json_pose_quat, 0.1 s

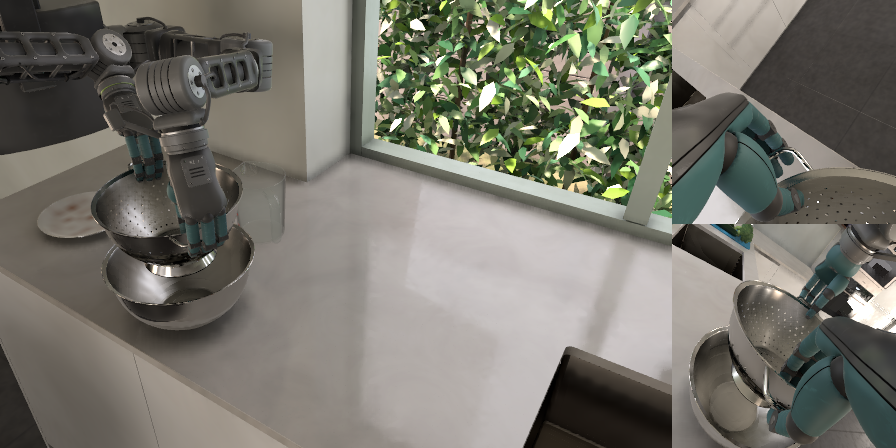R 394 97 235, 19 -4 -98, 98 -8 19, 24, tips 15 28 122, 19 67 125, 4 67 125, -12 69 122. L 641 59 237, -28 0 -96, -96 10 28, 23, tips 15 -23 124, 20 -65 126, 4 -57 123, -12 -60 122. Base. Camera 1310 -186 712, -66 51 -55, 61 79 0
{"right": {"position": [0.394, 0.097, 0.235], "rotation": [0.079, 0.732, 0.674, 0.055], "gripper": 0.024, "thumb": [0.015, 0.028, 0.122], "index": [0.019, 0.067, 0.125], "middle": [0.004, 0.067, 0.125], "ring": [-0.012, 0.069, 0.122]}, "left": {"position": [0.641, 0.059, 0.237], "rotation": [0.105, 0.665, -0.733, -0.094], "gripper": 0.023, "thumb": [0.015, -0.023, 0.124], "index": [0.020, -0.065, 0.126], "middle": [0.004, -0.057, 0.123], "ring": [-0.012, -0.060, 0.122]}, "base": [0.000, 0.000, 0.000]}

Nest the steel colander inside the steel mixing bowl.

{"right": {"position": [0.392, 0.096, 0.186], "rotation": [0.080, 0.736, 0.671, 0.043], "gripper": 0.008, "thumb": [0.017, 0.058, 0.111], "index": [0.020, 0.043, 0.116], "middle": [0.005, 0.053, 0.119], "ring": [-0.012, 0.062, 0.120]}, "left": {"position": [0.640, 0.058, 0.190], "rotation": [0.103, 0.665, -0.735, -0.083], "gripper": 0.027, "thumb": [0.015, -0.021, 0.124], "index": [0.019, -0.067, 0.126], "middle": [0.004, -0.059, 0.123], "ring": [-0.013, -0.062, 0.122]}}
